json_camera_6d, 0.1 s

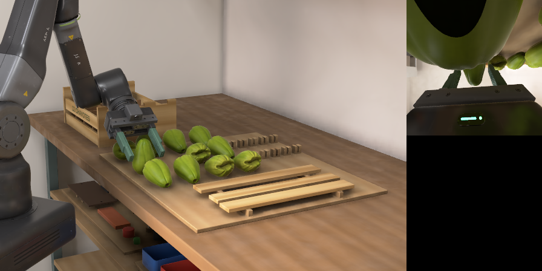R -130 38 1515, 40 71 -58, 88 -12 46, 65. Camera 505, 1 -96 -27
{"arm": {"position": [-0.130, 0.038, 1.515], "rotation": [-0.260, 0.698, 0.668, 0.878, -0.118, 0.465], "gripper": 0.065}}

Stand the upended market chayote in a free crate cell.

{"arm": {"position": [-0.130, 0.036, 1.514], "rotation": [-0.311, 0.589, 0.746, 0.882, -0.115, 0.458], "gripper": 0.065}}
